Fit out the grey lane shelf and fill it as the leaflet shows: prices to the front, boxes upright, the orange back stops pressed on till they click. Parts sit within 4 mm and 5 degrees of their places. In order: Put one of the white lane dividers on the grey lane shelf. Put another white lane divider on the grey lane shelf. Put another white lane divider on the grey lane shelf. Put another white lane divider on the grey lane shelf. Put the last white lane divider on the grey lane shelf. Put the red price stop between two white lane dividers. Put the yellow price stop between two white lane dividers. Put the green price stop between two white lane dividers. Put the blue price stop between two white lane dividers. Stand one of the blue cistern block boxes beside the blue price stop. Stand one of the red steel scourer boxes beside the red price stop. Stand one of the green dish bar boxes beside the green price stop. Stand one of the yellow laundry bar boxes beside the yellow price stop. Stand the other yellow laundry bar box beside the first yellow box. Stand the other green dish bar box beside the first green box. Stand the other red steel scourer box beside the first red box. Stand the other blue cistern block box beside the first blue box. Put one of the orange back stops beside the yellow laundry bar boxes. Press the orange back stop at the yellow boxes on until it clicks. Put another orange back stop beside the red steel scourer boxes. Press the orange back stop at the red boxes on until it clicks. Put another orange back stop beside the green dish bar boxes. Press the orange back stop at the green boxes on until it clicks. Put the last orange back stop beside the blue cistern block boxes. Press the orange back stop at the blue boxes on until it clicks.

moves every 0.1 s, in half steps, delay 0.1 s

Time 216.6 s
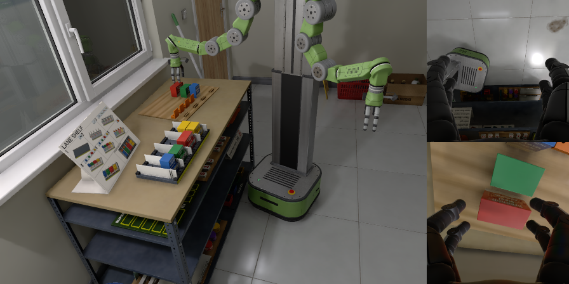C534 R422705770500600500483500401088t519448647i518552647m482552647r482448647e490645735 L663700571500600500461500408126t518574647i518426647m482426647r482574647e626659634

B510505492
B522511483
B535517474
B545521466
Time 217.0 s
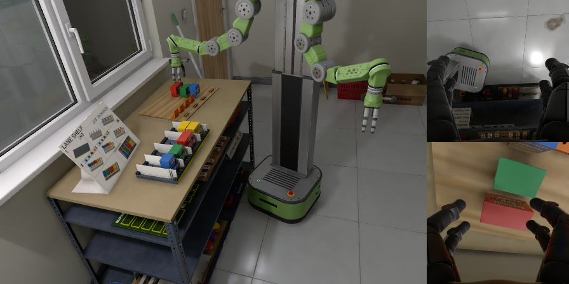C534 R423705771500600499480499402088t519448647i518552647m482552647r482448647e490645732 L658699564500600499458499409126t518574647i518426647m482426647r482574647e624659629

B553524461
B557526457
B558527456
B557526456
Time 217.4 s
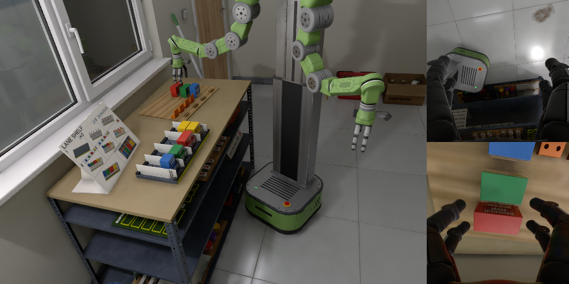C534 R427705764500600500469500405088t519448647i518552647m482552647r482448647e489645721 L636701531500600500448500415126t518574647i518426647m482426647r482574647e611659604

B554524459
B547522463
B538518470
B528513479
